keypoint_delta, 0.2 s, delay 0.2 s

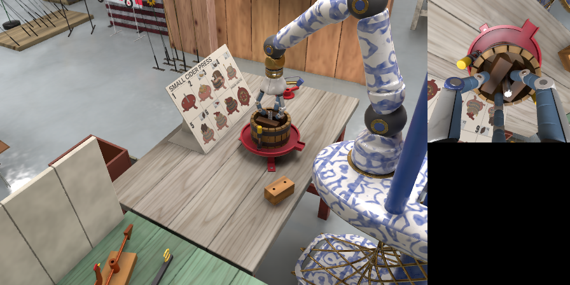R 159 750 1105, 0 100 0, -54 0 -84, 45, tips 0 -27 147, 28 16 147, -28 16 146. Base. Camera 914, -5 62 78, 100 8 0

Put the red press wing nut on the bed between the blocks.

R499492501t500500500i500500500m500500500 B500500500
